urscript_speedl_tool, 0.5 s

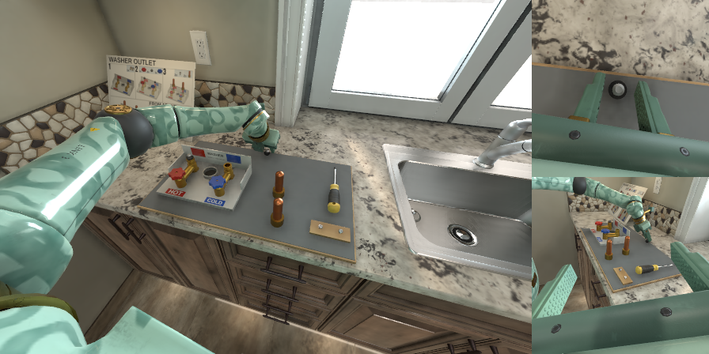R 376 206 63, -77 7 64, 59 -31 75, 110. L 4 429 600, 20 83 51, 93 0 -36, 35. Base. Camera 471, 0 69 72, 100 0 0

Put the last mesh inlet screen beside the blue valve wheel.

speedl(in_tool([0.000, 0.000, 0.000, 0.00, 0.00, 0.00]), a=5) # right
rq_move(0) # right
speedl(in_tool([-0.002, 0.000, 0.003, -0.01, 0.00, 0.01]), a=5) # left
rq_move(226) # left
set_base([0.000, 0.000, 0.000])
